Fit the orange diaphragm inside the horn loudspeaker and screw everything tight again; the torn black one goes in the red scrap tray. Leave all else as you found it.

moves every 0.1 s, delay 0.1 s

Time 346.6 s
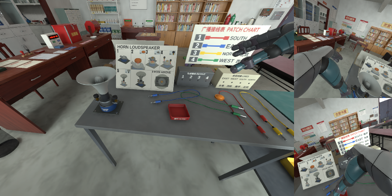C541 R570525327438562548554489583119t521486652i530630654m506630655e654582235 L388515315560564547557507418119t521513652i530370654m506370654e332582222

hold
B498502499
B492508498
B484516495
B477524493
B472529491
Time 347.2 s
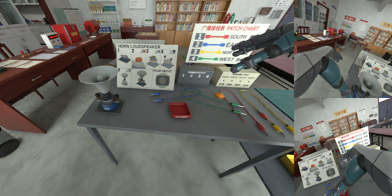C541 R570526327438562548554490584119t521486652i530630654m506630655e654581236 L388515315560565547557507418119t521513652i530370654m506370654e332581222

B469531491
B469532490
B471530491
B475525492
B481519494
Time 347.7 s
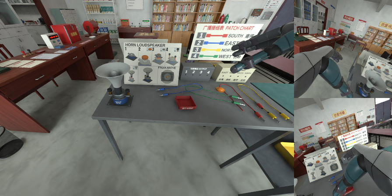C541 R570525327438562548554489583119t521486652i530630654m506630655e656582237 L388515315560564547557507418119t521513652i530370654m506370654e334582223

B488512496
hold
hold
B500500500
R501496500e503492496 L500496500e501499505
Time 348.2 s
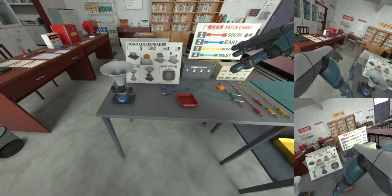C541 R570525327438562548554489583119t521486652i530630654m506630655e654581235 L388515315560564547557507418119t521513652i530370654m506370654e332582221

R498486497e506480491 L498488497e502495511
R498479497e507470488 L498481497e503489514
R500479500e505469489 L501479500e503486512
R501483501e504474490 L501482502e503487511
R501491501e504483492 L500489502e502493511
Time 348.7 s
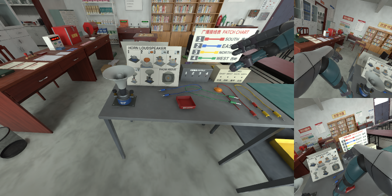C541 R570525328438562548554489583119t521486652i530630654m506630655e656579233 L388515317561564547557507418119t521513652i530370654m506370654e333586229

R500498501e503493495 L500497501e502500508
Re501499498
hold
hold
hold
R500500500i499500500m500492500
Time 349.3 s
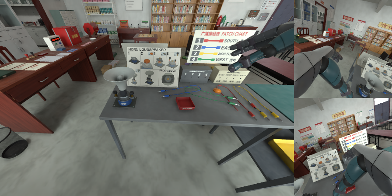C541 R571526329438562548554489583119t521486652i530630654m506630655e658576231 L389515317560564547557507418119t521513652i530370654m506370654e334586233

Ri496500500m500468494
Ri493500499m501438471
Ri493500499m502436445 L500500500
Rm502461452
Rm502487473
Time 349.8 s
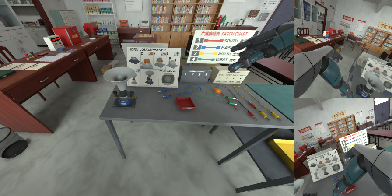C541 R571526329438562548554489583088t521486652i523629653m507560613e658576231 L389515317560564547557507418119t521513652i530370654m506370654e334586233

Rm501497491
Rm501499493
hold
Rm500500497
L500500501
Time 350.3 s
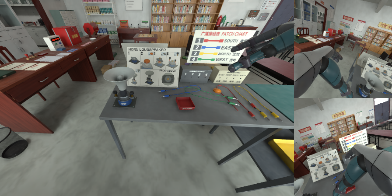C541 R571526329438562548554489583086t521486652i522629653m509555593e658576231 L389515317560564547557507418119t521513652i530370654m506370654e334586233

L502500503
L503501504500501501500e500500505
L504501505500502501500e501501507
L505501507500502501500e501500508
L507501509501502502500e501499509
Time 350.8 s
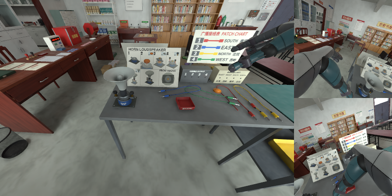C541 R571526329438562548554489583086t521486652i522629653m509555593e658576231 L390516319561565546555508417119t521513652i530370654m506370654e334586234

L508501510501503502500e501499510
L509501512501503503500e501498512
L510501513501503503500e501498513
L512502514501504503500e502498514
L513502515501504503500e503497516
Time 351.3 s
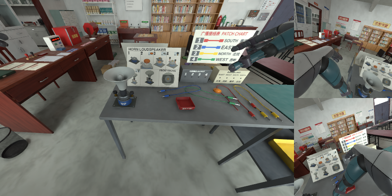C541 R571525329438562548554489583086t521486652i522629653m509555593e658576231 L395516325560567544550512414119t521513652i530370654m506370654e335584240

L515501515501504504500e502496517
L516501516501504504500e502495517
L517502517501504505500e502495517
L517502517501505506500e502495518
L518502517502505506500e503494519
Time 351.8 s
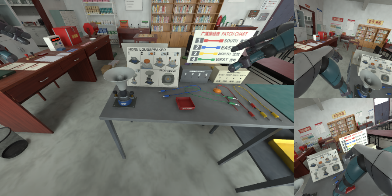C541 R571526329438562548554489583086t521486652i522629653m509555593e658576231 L403518334557572540542517411119t521514652i530370654m506370654e336582249

L519502517502505506500e503494519
L520501517502505506500e503492519
L520502517502505507500e503491518
L520502517502504507500e503491518
L520502517502505507500e503490518
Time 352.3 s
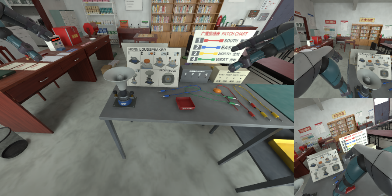C541 R571526329438562548554489583086t521486652i522629653m509555593e658576232 L414519343551578537530524408119t521514652i530370654m506370654e337577258

L520503516502505508500e503490517
L519504516503504508500e504490516
L519503515503504508500e503489515
L518504514502504509500e503488515
L517504514502504509500
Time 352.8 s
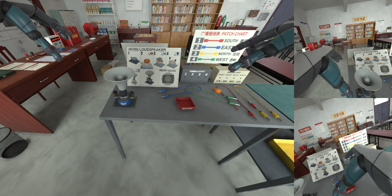C541 R571526329438562548554489583086t521486652i522629653m509555593e658576232 L424520351541584536518531407119t521514652i530370654m506370654e338569267

L516504514503504509500
L515505513503504509500e502488511
L513505512502503508500e501487509
L512505512502503508500e501486508
L510505511502503509500e500485506
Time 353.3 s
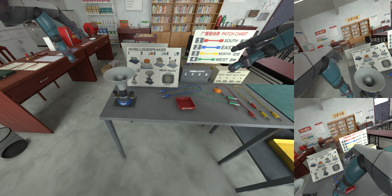C541 R571526329438562548554489583086t521486652i522629653m509555593e658576231 L432523358528589537506537407119t521514652i530370654m506370654e339562274

L509506510502503509500e500486505
L507506510503502508500e500487503
L506506510502502507500e500487503
L505506509502502507500e499488502
L504505508502502507500e500487502
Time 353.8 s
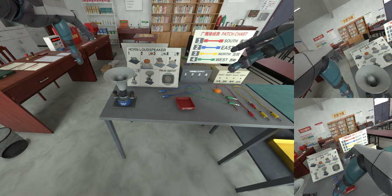C541 R571526329438562548554489583086t521486652i522629653m509555593e658576231 L435527364515591539496540408119t521514652i530370654m506370654e340555277

L503505507502501507500e500488502
L502505506501501506500e499490501
L502505506501501506500e499491501
L501504506501501505500e499491500
L500504505501501505500e499491499
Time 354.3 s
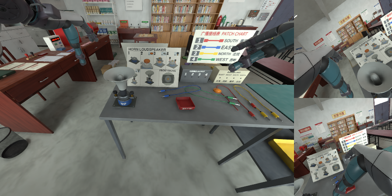C541 R571525329438562548554489583086t521486652i522629653m509555593e658576232 L437529368505591541489541410119t521514652i530370654m506370654e340549279

L499504504501501504500e500493499
L500503503501501503500e499496499
L500503503500500503500e500495501
L500502502500500502500
L500501502
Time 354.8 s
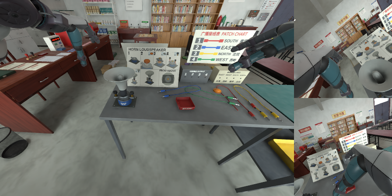C541 R571526329438562548554489583086t521486652i522629653m509555593e658576231 L436531370499591542485541410119t521514652i530370654m506370654e339546279

L500501501500500501500
hold
L500500500
hold
hold
hold
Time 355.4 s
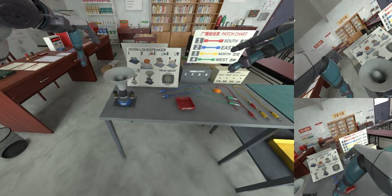C541 R571526329438562548554489583086t521486652i522629653m509555593e658576231 L436532370498591542485541410119t521514652i530370654m506370654e340545279

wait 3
R504501502501500496500t500503501i500490502
R509502503501499491500t500506501i500487502
R515503505501497486500t500509501i500485501
R522505507501497481500t500510500i500488500
R528505509501496476500t500511500i500489500
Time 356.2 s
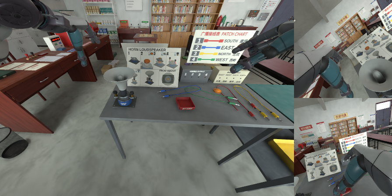C541 R575527330445569547551482584073t522492653i522616655m509555593e659573229 L436532370498591542485541410119t521514652i530370654m506370654e340545279

R532505509501495472500t500511500i500490496
R535505508500495471500t500511500i500494498
R537505507499495472500t500510499i500495493
R539504505498495472500t500510494i500497494
R540503504498496472500t501507497i500496498m500500499
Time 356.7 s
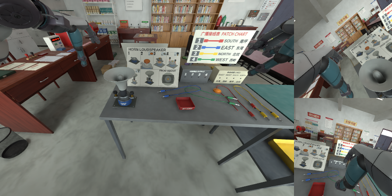C541 R593531334480588543528463588049t522509653i522602651m509555593e664561221 L436532370498591542485541410119t521514652i530370654m506370654e340545279

R537501503497496475500t501515501i502486497m500500497
R532500502497496479500t500498502i500500499m500499500
R523500501498497484500t500499495m500500501
R515500500498498490500t500505499i500497499m500500499
R507500500499500495500t499497499i499503500m500500501
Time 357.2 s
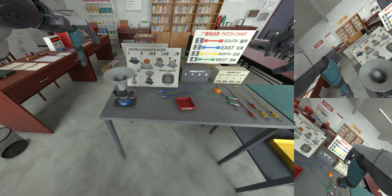C541 R613532335516591538505460592037t523518651i522596646m509554592e666553215 L436532370498591542485541410119t521514652i530370654m506370654e339545279

Rt500498497
R499500500500500500500t498496495i499506501m500500501
Rt500499496
hold
L501500500500502501500t500499500i500501500m500502500
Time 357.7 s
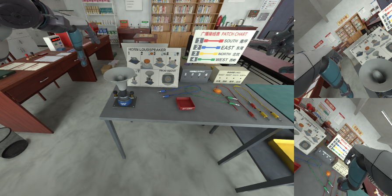C541 R615531335519591538503461592039t521517645i522599647m509554593e666553215 L436532370498591542485541410119t521514652i530370654m506370654e340545279

L503502501499511505500t500495501i500505501m500505500
L506505502497522509500t500492501i500508501m500508500
R500500500 L509507503494532513500t500490501i500510501m500510500
L510508504493539515500t500490500i500510500m500511500
L512508504493542515500t500489500i500510500m500511500e508500514
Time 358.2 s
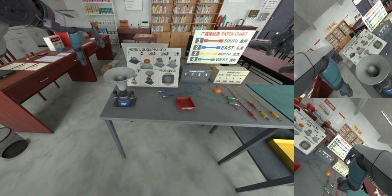C541 R615531335519591538503461592040t522517645i522599647m509554593e666553215 L439534371497592539454533417106t522505653i530379655m506378654e339545278

L512508504493542514500t500489500i500510500m500511500
L512508504493543513500t500489500i500510500m500511500
L513510505492547514500t500489500i500511500m500511500
L514510505492550514500t500489500i500510500m500511500
L516510505491552513500t500490500i500511500m500511500
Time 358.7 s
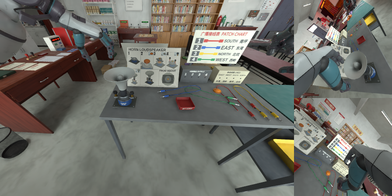C541 R615531335519591538503461592040t522517645i522599647m509554593e666553215 L445538372498596529403506476072t522489653i530396655m506395654e348547292

L516510505491554513500t500491500i500511500m500511500e552496554
L516510505491555512500t500491500i500511500m500510500e548479546
L516509504492552511500t500492500i500505500m500505500e541464536
L512506503494542508500t500501500m500501500e530462524
L509505502495532505500t501491498i500509498m500505499e522466516
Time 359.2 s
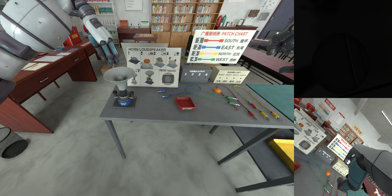C541 R615531335519591537503461592040t522517645i522599647m509554593e666553215 L453544374500599517427489568043t522475653i530412655m506411654e372541315

L507505502496527504500t499500500i500502500m500502500e517464510
L507505502496526504500t500499500i500502500m500501500e515453506
L507505502497526504500t501488498i500506499m500504499e517441502
L508505502497526503500t500499500i500498500m500499500e521438500
L507504502497526502500e526441500
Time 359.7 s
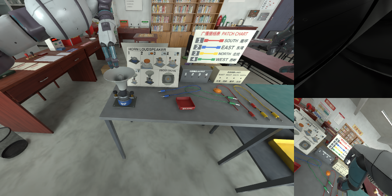C541 R615531335519591537503461592040t522517645i522599647m509554593e666553215 L457547375500600509474491596034t522470653i530416654m506414654e382518320

L507505502497527502500e532442499
L508506502496529502500e537446498
L507505502496529502500e538454498
L506504502497523501500e530467498
L504503501499515501500e519480498
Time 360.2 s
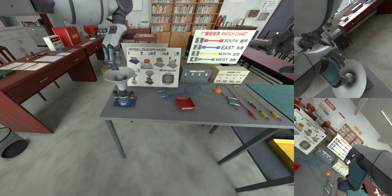C541 R615531335519591537503461592040t522517645i522599647m509554593e666553215 L461550376500600502525498597037t521471653i530413655m506413654e399489319

L501502501500508500500e509491499
L500501500
hold
hold
hold
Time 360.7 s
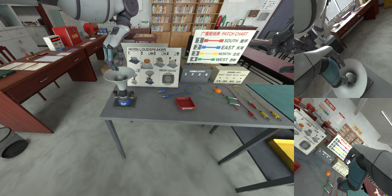C541 R615531335519591538503461592040t522517645i522599647m509554593e666553215 L462550376500600500539500592037t521471653i530413655m506413654e404484319

hold
hold
L500510500e496510504
L500519499t500497500i500503500m500503500e493520508
L500523499t501492499i500506499e494517506
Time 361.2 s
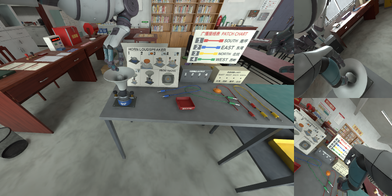C541 R615531335519591538503461592040t522517645i522599647m509554593e666553215 L462552376500600501539499592037t521471653i530413655m506413654e403485320

L500522500t500500501i500501500m500501500
L500520499t500499500i500501500m500501500
L500519499t501487497i500509498m500505499
L500515500t499500500i500500501m500501500
L500511500t499503501i500498501e501501501
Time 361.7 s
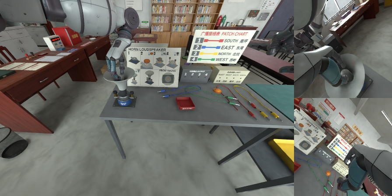C541 R615531335519591538503461592040t522517645i522599647m509554593e666553215 L462563375500600500539500592027t522465653i530418654m506416654e401493322

Li500497501m500500501e501501501
L500504499m500504500
L500501500
Lm500505500
L500501500t501490498i500506499m500502499
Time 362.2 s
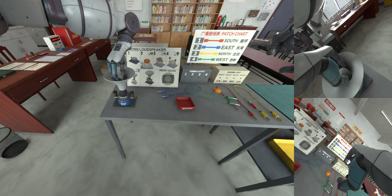C541 R615531335519591538503461592040t522517645i522599647m509554593e666553215 L462566375500600501539499592031t521470654i530417655m506419654e401493322

Lt502474493i500515495m500506497
Lt504461486i499524492m501511495
Lt505458484i499525491m501513495
hold
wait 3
L500501499500477500500e492501497
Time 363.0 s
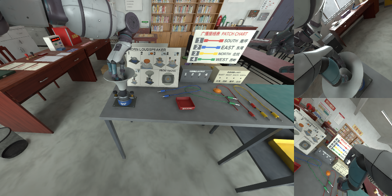C541 R615531335519591538503461592040t522517645i522599647m509554593e666553215 L462566376500600500539499592026t521466653i530420654m506420654e401493322

L499501498500454500500
L500501498500445500500e466516490
L501501498500445499500e454529487
L502501498500444499500t512460485m500515494e446535481
L501501498500443499500e444534475
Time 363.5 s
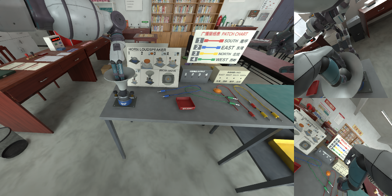C541 R615531335519591538503461592040t522517645i522599647m509554593e666553215 L462566375499600501469499595026t517466653i531421654m506419654e389500319

L500501498500443499500
L500501499501444498500e452504462
L501501499501446498500
L501501499501449498500e465491462
L500501499501454498500
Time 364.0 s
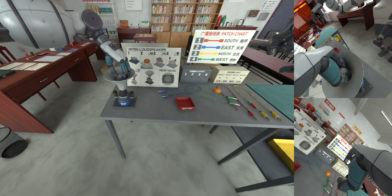C541 R615531335519591538503461592040t522517645i522599647m509554593e666553215 L463566375498600500403498522026t519467653i530421654m505420654e364507304

L500501499501459498500e481484471
L500501499501462499500t509459484
L500501499501465500500e492485482
L500501499501467499500e493493487
L500501499500468499500e494502493
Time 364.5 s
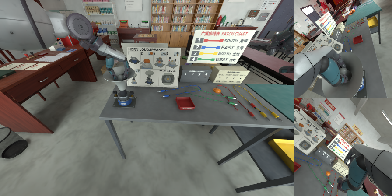C541 R615531335519591538503461592040t522517645i522599647m509554593e666553215 L463566375499600500414499449026t519466653i530420654m505420654e355498290

L500501498500469500500e496508499
L500501499501468501500e498511504
L501501499501466501500e501513509
L500501499500464500500e506515515
L500501499500460500500e512516522
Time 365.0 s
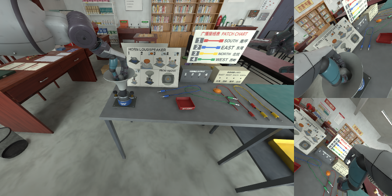C541 R615531335519591538503461592040t522517645i522599647m509554593e666553215 L463566375500600500457500410026t520466653i530420654m505419654e354502291

L500501500500455501500e521519532
L501501500500451501500e530515538
L500501500500447501500
L500501500499444502500e549483538
L500501500499443502500e553478535
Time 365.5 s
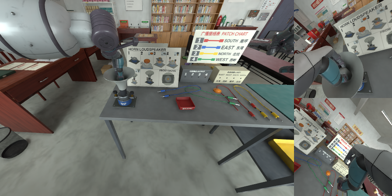C541 R615531335519591537503461592040t522517645i522599647m509554593e666553215 L463566375502600501539500408026t522465653i530419655m505419654e366508306

L500502500499444502500e553475529
L499502500499444502500e553467521
L499500500499454502500t503477493i499515495m501508497e542473514
L500498500499475502500t500498500i500501500m500501500
L499496499499495501500t500501500i500499500m500499500
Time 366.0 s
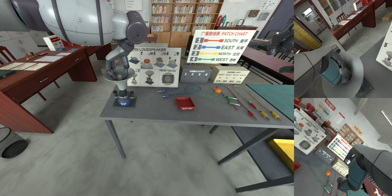C541 R615531335519591537503461592040t522517645i522599647m509554593e666553215 L463566376501600501598500482026t523466653i530419655m505419654e390495318

L499492499500507500500
L500491499500520500500t500500499m500499500
L501495499500537500500i500499500m500498500e473497483
L501499499500550500500t499505500i500496500m500495500e462500476
L500500498500555500500i500496500m500497500
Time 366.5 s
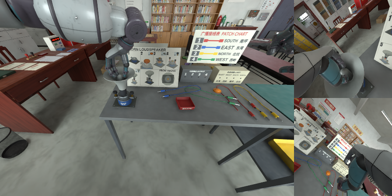C541 R615531335519591538503461592040t522517645i522599647m509554593e666553215 L463563376500600500591500459029t523467653i530417655m505418654e386493315

L500500498500555499500e447528472
L500500498500555498500t499500500i499500500
L499500499501553498500i500501500
L499499499501550498500i500501500e459526468
L499500499500547498500t500499500
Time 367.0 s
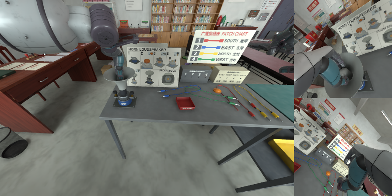C541 R615531335519591538503461592040t522517645i522599647m509554593e666553215 L464563375498600499514500401036t521471653i530414655m505415654e362505301

L499500499500543498500e476518478
L498500500500539498500
L498499500500537498500m501499500
L499500500499537498500
L499500501499537498500e498511501
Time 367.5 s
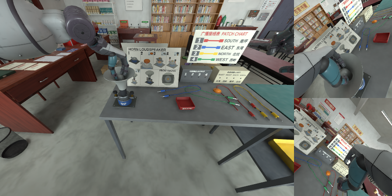C541 R615531335519591538503461592040t522517645i522599647m509554593e666553215 L463563374498600501440499420035t521470653i530414655m505415654e351514292

L499500501499537498500
L499500501499538499500
L499501501499539499500e513508518
L499501501499540500500
L500500501499544500500
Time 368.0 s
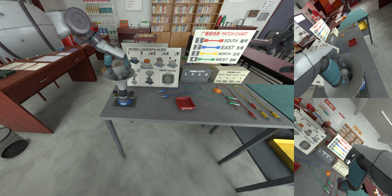C541 R615531335519591538503461592040t522517645i522599647m509554593e666553215 L463563374499600501403500478035t521470653i530414655m506414654e354519297

L500500501498549500500e532507534
L500500501498552500500
L500500501499554501500e544501538
L500501502499555502500e548491535
L500500502499555502500
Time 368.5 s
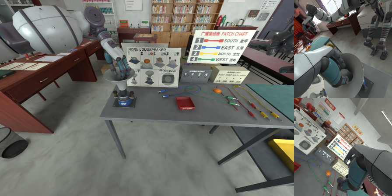C541 R615531335519591537503461592040t522517645i522599647m509554593e666553215 L462564374501600501422500563035t521470653i530414655m506414654e370523313

L501499501499555502500e546490528
L501500501499554502500t500498500i500502500m500502500e544469520
L501500501500549502500t500496500i500503500m500501500e539447509
L501501500500544502500t501486497i500509498m500504499e535441501
L500501500500534502500t500499500i500502500m500501500e527454498
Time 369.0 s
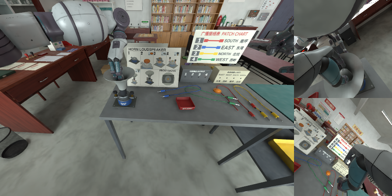C541 R615531335519591537503462592040t522517645i522599647m509554593e666553215 L462564375502600500509499600032t522468653i530416655m506415654e392510324

L499504500500517502500i500498500
L499506500t498503501
L499506500i500497500
L500504500i500503500m500503500
L500502499m500504500
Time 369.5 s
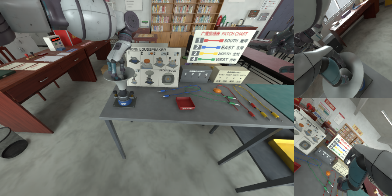C541 R615531335519591538503461592040t522517645i522599647m509554593e666553215 L462566375500600500539500592032t521469654i530416654m506417654e399499324

Li500504500m500504500
L500501500t500492498m500500499
Lt502476494i499511497m500504498
Lt504462487i499520493m500509496
Lt504458484i499524491m500512496
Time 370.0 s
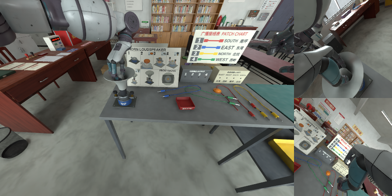C541 R615531335519591538503461592040t522517645i522599647m509554593e666553215 L462566375500600500538500592029t521468653i530419655m506419654e399499324

Li499525490m500513495
hold
hold
hold
L500501498500477500500e492499496
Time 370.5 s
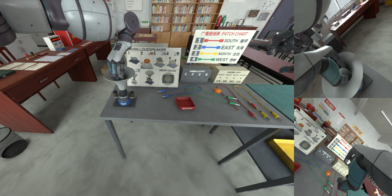C541 R615531335519591538503461592040t522517645i522599647m509554593e666553215 L462566376500600500538500592026t521466653i529419654m505420654e399499324

L500501498500454500500
L500501498500445500500e470504486
L500501498500444499500
L501501498500443499500e450523478
L501501498500443499500
